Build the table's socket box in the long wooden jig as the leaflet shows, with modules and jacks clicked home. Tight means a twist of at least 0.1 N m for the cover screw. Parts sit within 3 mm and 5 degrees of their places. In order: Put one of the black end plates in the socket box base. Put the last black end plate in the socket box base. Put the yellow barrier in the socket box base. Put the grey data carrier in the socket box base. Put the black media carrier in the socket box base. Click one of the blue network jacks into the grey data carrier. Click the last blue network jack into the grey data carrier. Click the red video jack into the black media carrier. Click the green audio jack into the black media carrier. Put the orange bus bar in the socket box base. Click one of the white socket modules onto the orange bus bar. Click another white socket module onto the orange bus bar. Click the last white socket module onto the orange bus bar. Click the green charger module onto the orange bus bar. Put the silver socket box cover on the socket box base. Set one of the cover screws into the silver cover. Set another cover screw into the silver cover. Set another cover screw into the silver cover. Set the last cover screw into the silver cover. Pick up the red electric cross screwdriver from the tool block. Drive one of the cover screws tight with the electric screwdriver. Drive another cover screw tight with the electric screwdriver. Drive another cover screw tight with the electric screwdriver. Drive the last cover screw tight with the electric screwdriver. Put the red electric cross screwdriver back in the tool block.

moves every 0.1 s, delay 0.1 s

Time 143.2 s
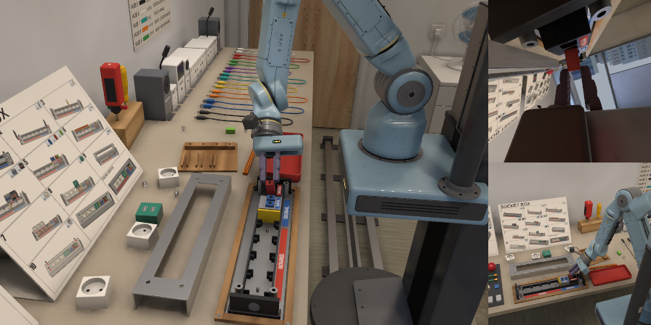C530 R512621439496562422598485484016e533511497

R500502500499500501500
R501502501497500504500
R502502501495500507500
R503502502494500508500
R502502502494500509500
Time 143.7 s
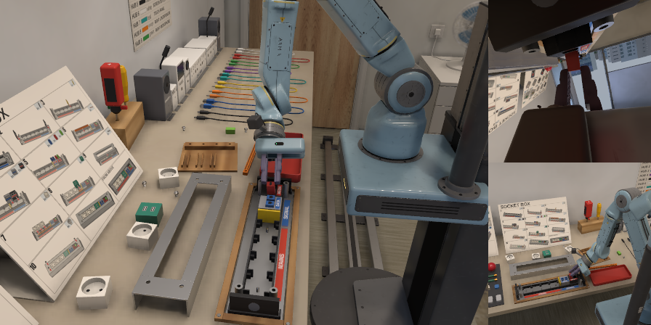C530 R513622439492557418598492484016e531513498

R502503502495500508500
R501504501497500504500
R500506500
R500506500
R500505500
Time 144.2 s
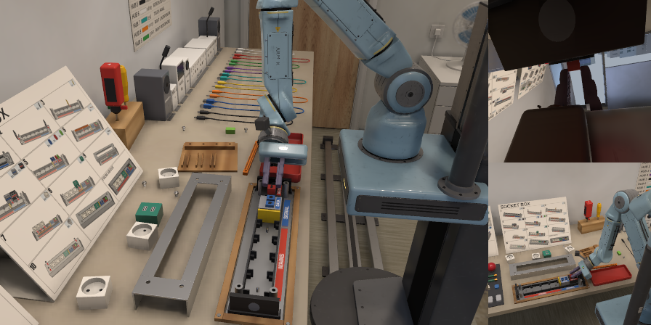C530 R514624440487551415599499485016e526517500

R500505500
hold
hold
R500503499
R500506499
R500508499
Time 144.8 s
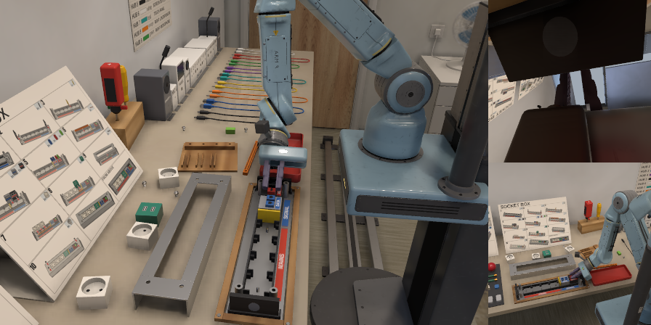C530 R514625440487551415599499485016e524519499

R500509498
hold
hold
R500504499
R500501500
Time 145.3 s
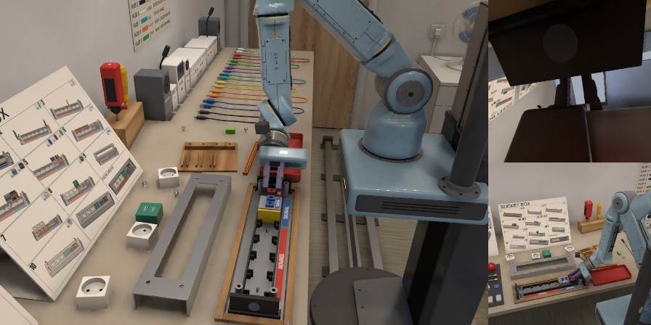C530 R514626440487550414599499485016e523520500

R500500500
hold
hold
R500500500500500500510
R500500500500500500506
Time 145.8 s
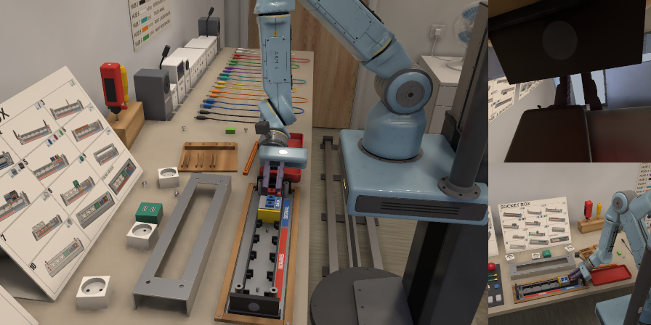C530 R514626440487551415599499485016e524519499

hold
hold
R499500500
hold
R499498500e501499504
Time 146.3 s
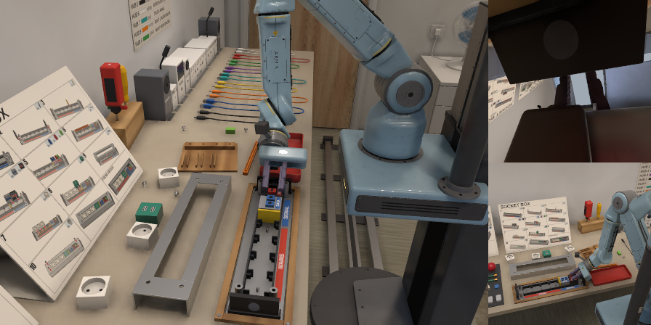C530 R514626440487551415599499485022e524519499

R499495500
R499490502501501500500
R499485503502501500500
R496485514506506498504
R489490532514513496500
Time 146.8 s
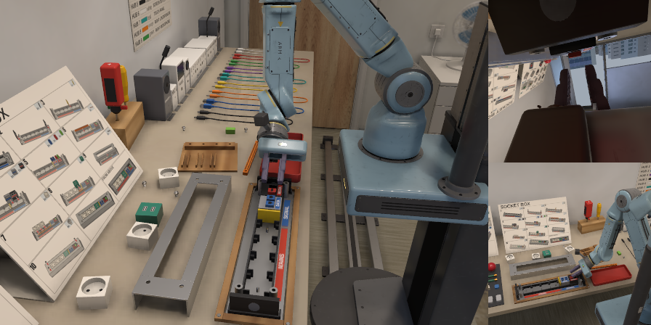C530 R513621441486553417598499483022e529515500

R484495547520519494500
R483499554523522492500
R484501551521521491500
R488501540516517492500e516490507
R491502530512513492500e508495511
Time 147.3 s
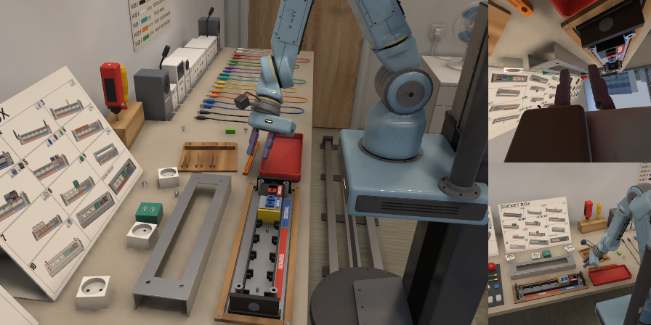C530 R505619466471581449586499449026e547501500

R492503527510511493500e505497507
R493502526510510493500e504498499
R493501525509510493500e503498492
R493502523508510493500e501499485
R494502522507510493500e500501480
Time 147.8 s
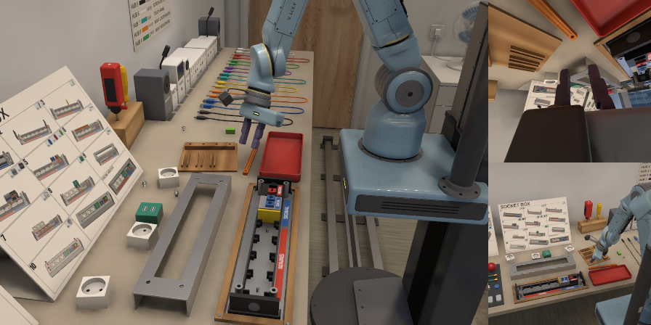C530 R501620481474592470574499433026e550499502

R495502521507510493500
R495502522507509493500
R493503527508511490500
R492504533509514487500
R492504536510516486500
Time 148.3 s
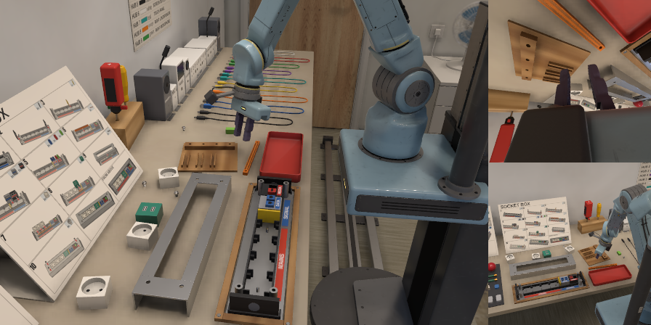C530 R497621495486598488559499420026e548501490

R491505543510518483500
R489507551511521479500
R488509554510523476500
R488510554508524475500
R489512548505522477500
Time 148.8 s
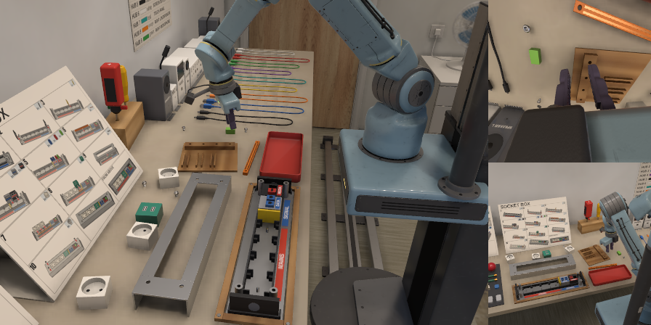C530 R491624521523597506524500403026e530517479

R491515542503519479500
R494514529501513485500
R496513516500507492500
R499509506500503497500
R500505502
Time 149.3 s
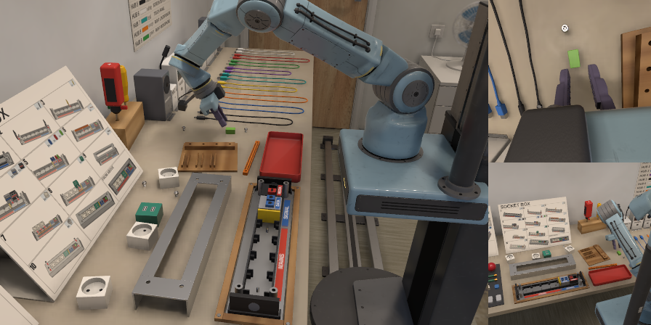C530 R488630537550586500498501400026e510539490

hold
hold
hold
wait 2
R500508500
R500515500500501500500
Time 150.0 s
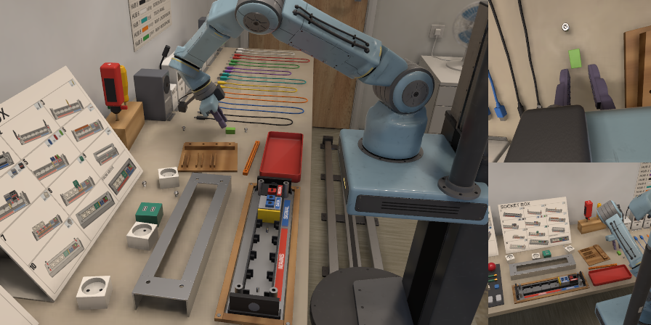C530 R488632538550586500498501400026e510540490

R500514500
R500509500
R500505498
hold
R500500498
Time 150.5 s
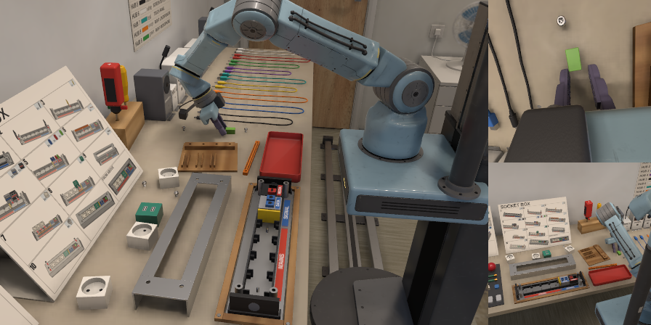C530 R488637537550586499497501400026e508544490

R500500499500500500474
R500500500
hold
hold
hold
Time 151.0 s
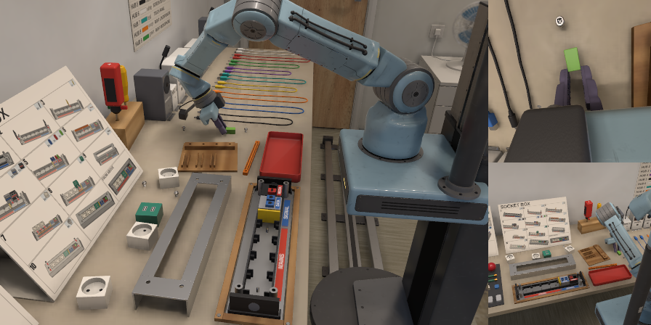C530 R488637537550586499497501400016e508544490

hold
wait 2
R500497500
R500492499500499500500
R501484497500495502500
R502478493499489506500
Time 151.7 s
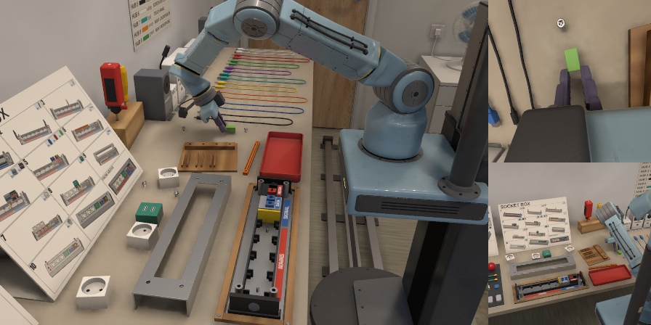C530 R488635537550587500499501400016e508543490

R504478485498477511500
R506481477497467515500
R507485471494462517500
R506488471492461515500
R506490471490460513500e538460514
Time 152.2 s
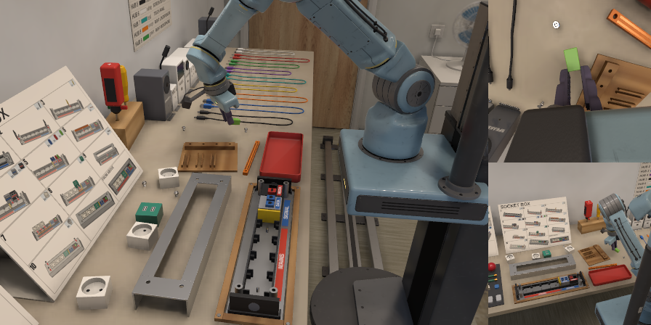C530 R490625526523597513551499414016e524522482

R508491468488460511500
R509492468487459508500
R509493467487459505500
R510493466487458503500
R512493467488458501500
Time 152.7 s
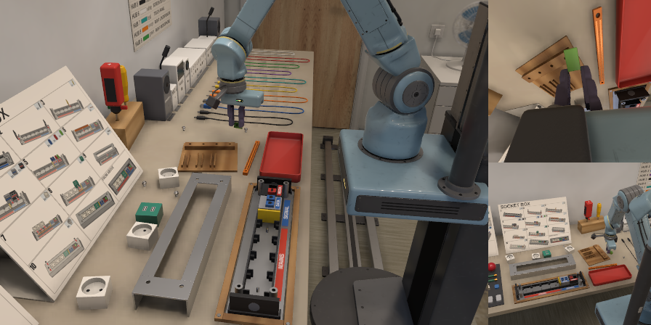C530 R495620508502600498597498476016e541505492

R512494467489457498500
R512495466491456497500
R513495467492456496500
R514495467493456494500
R514496468494457492500
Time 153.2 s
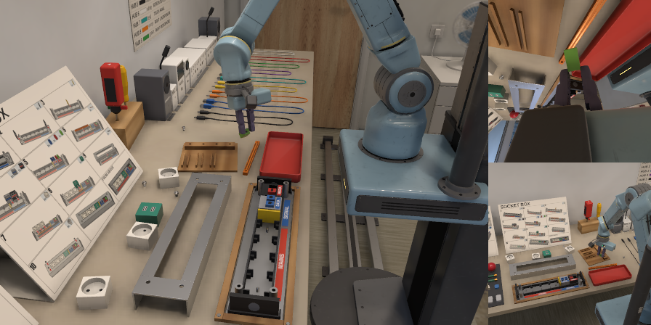C530 R502617489516598485582496557016e545502499

R514497469495457491500
R514497470497457490500
R514497471498457489500
R513497471500457488500
R512498473502458488500
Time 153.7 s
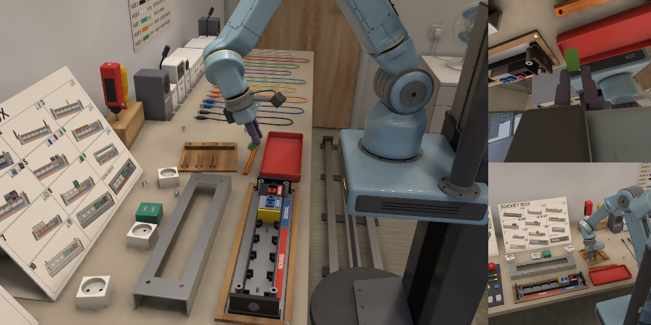C530 R510615473541591502512492599016e540506493

R512498473504458488500
R511498474506459489500
R510499474508459489500
R510500474510459490500
R508500474512459491500
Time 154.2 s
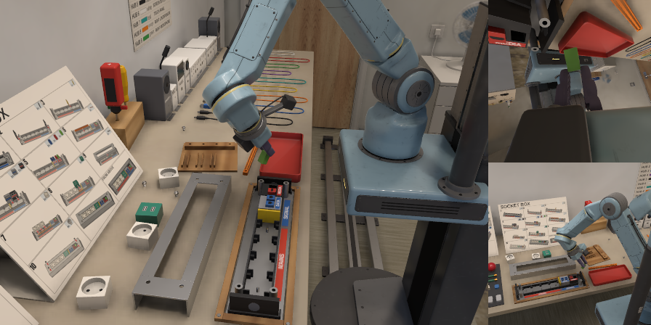C530 R516614458541578547435489575016e535513476

R507501474513460493500
R505505477513464496500
R503509482511472498500
R502511490507484499500
R501511496
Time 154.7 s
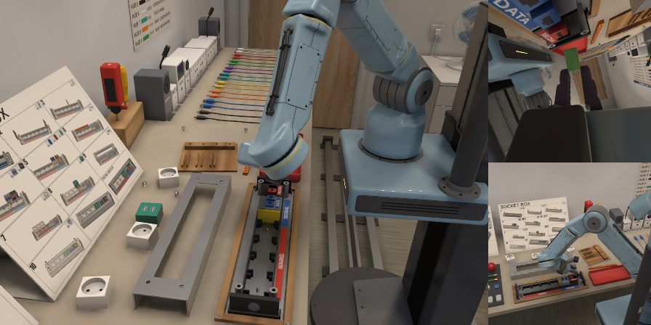C530 R519617446506561579403486518016e539521453

R500508500
R500504500499500500500
hold
hold
hold
hold
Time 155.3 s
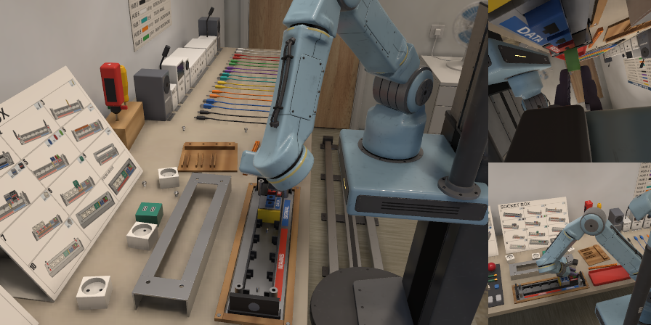C530 R519619445505561579402486516016e539524451

hold
R500501501
R500501501500500501500
R501501502
R502502502
R502502501
R502502501
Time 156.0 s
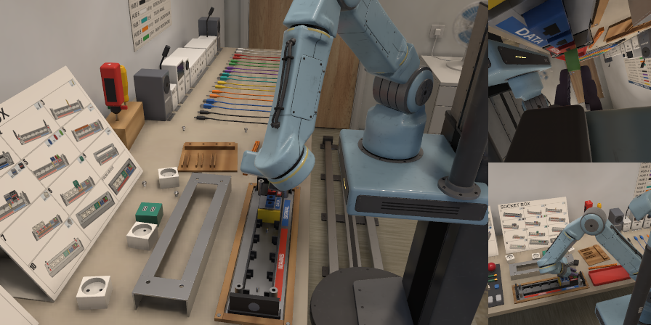C530 R519620446504561579402486516016e539524451

R501502501
hold
R499502500501500498500
R499502499503500495500
R498502498505500492500
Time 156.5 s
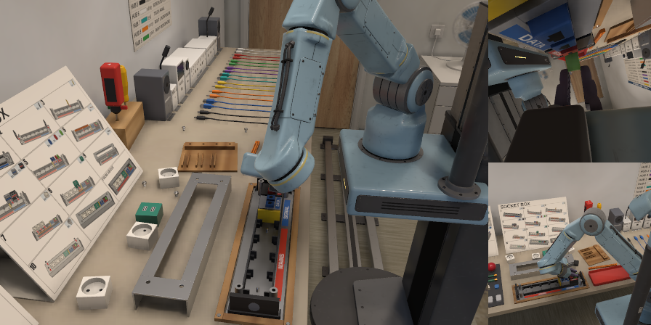C530 R520621446505560580402487516016e538524451

R497502497506500491500
R497503498507500491500
R498504499505500494500
R499505499
R500505500
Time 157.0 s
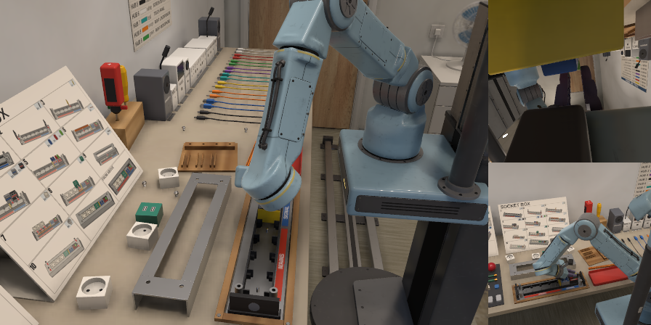C530 R518623445513550586401499515016e535531446

R500505500
R500505500
R500504500
hold
R500501500
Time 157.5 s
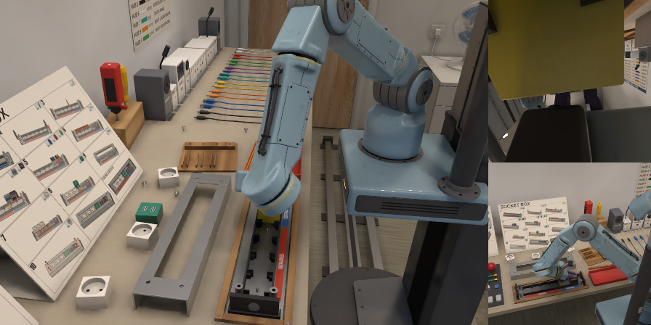C530 R518625445513550586401499515016e534533445

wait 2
R500503501
R500506501
R500508502
R500509502
R500509502
hold
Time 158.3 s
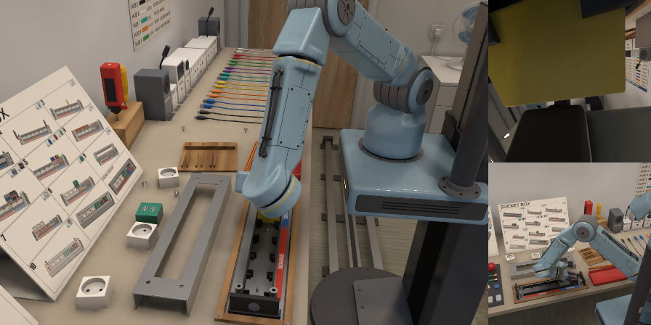C530 R519626445513550586401498515016e534534445

R499503501
R499500500
R500499500
hold
hold
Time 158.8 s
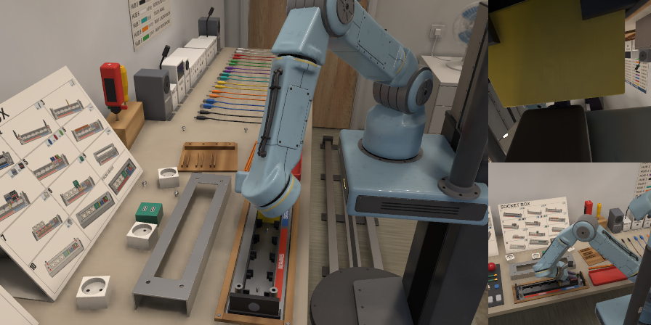C530 R518626445513550586401499515016e534534445

hold
R500500500500500500510
R500500500500500500506
hold
hold
hold
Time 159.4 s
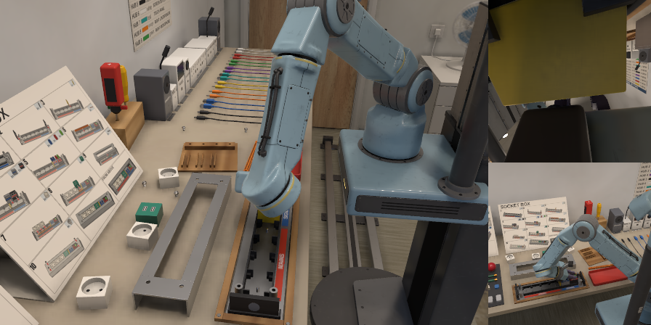C530 R519626445513550586401499515022e534534445

hold
R501498500
R501494500
R500489501499500500500
R499484504498500500500
R496485515491500501497
R492492532480501503500e497464551
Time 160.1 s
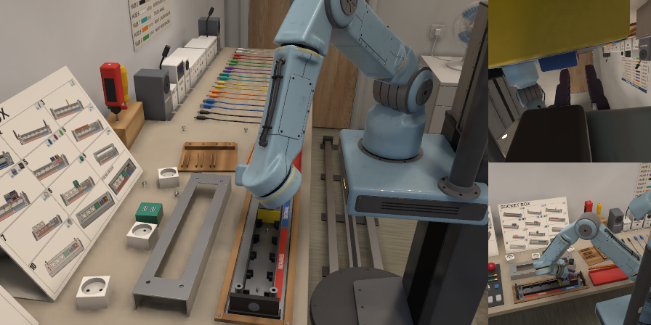C530 R518621446513552585401499515022e536529447

R490499543474502504500e498461566
R489504544472502505500
R489506542471502505500
R490508540472502505500
R490510539473502506500
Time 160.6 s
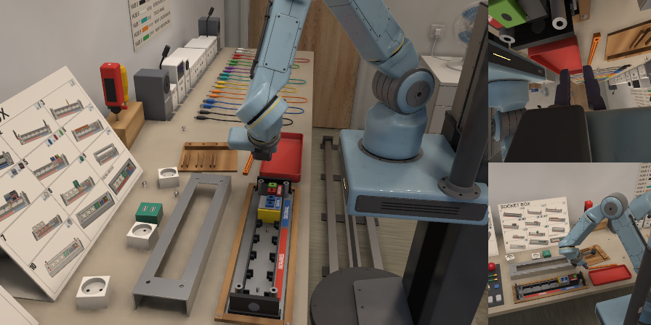C530 R513621467510585552402500518019e537511479

R489513537474501506500
R489518537475501505500e502496548
R490522534477501505500e496503541
R493520521485501504500e492507527
R497516510493501502500
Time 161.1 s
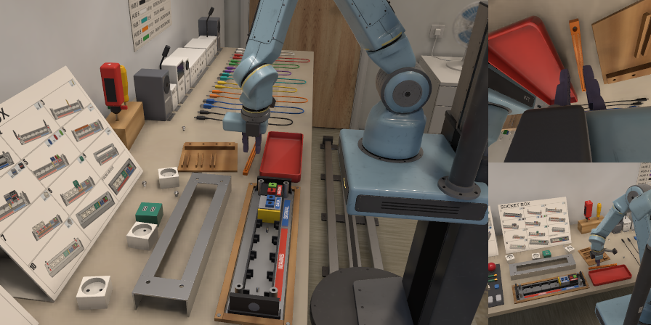C530 R508629488502600507402501521019e539506507

R499510503
R499504501
hold
hold
hold
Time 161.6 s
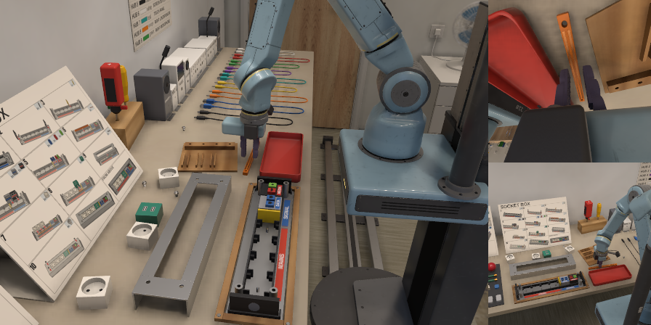C530 R507634490500600500402500522019e536509510

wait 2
R500506500
R501511500500499500500
R500510500
R500506500
R499503500
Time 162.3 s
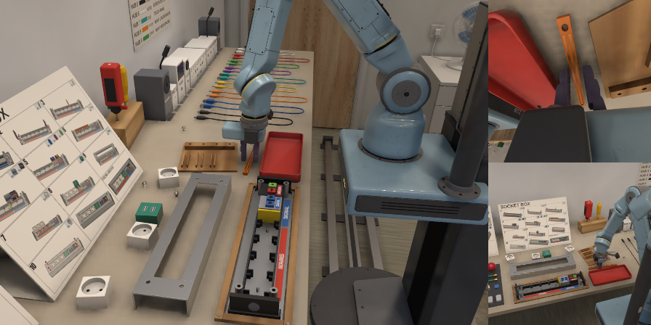C530 R507637490500600501402500521019e534510508

R498501500
hold
hold
R500500500500500500481
hold
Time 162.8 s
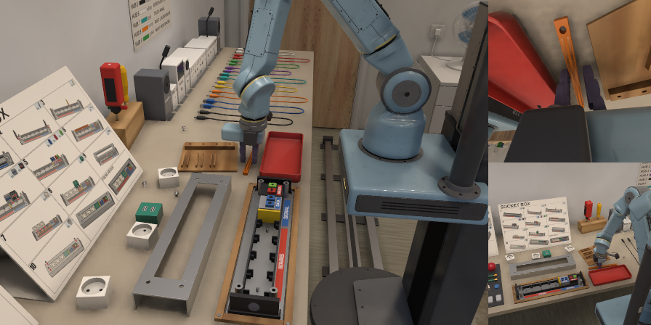C530 R507638490500600501402500521019e533511508

hold
hold
hold
hold
hold
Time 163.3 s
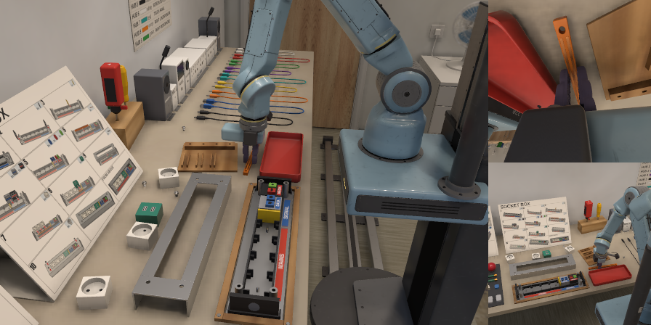C530 R507638490500600501402500521011e533511508

hold
R500497500
R500492500
R500485500
R500479497
R500472485
R501469472
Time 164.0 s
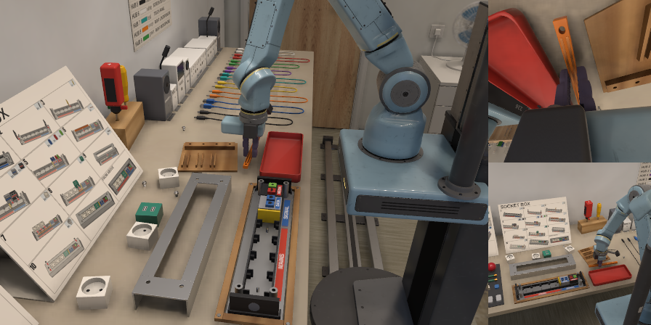C530 R507632490500600500402500521011e538508510

R502472457500499499500
R502477448
R501483443500499500500
R502487442
R502490442500499500500
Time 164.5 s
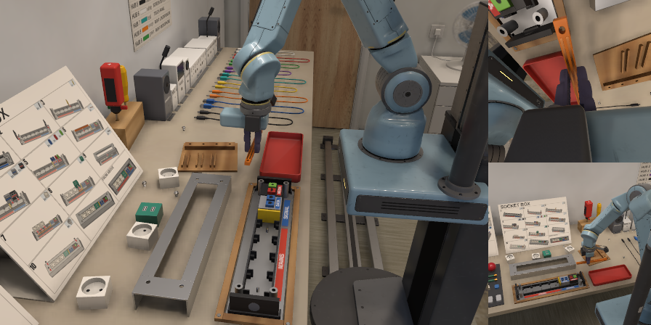C530 R507618466500600501402500520011e544502501

R502492442
R501494442499499500500
R501496441499498500500
R502498441
R502500440500499500500
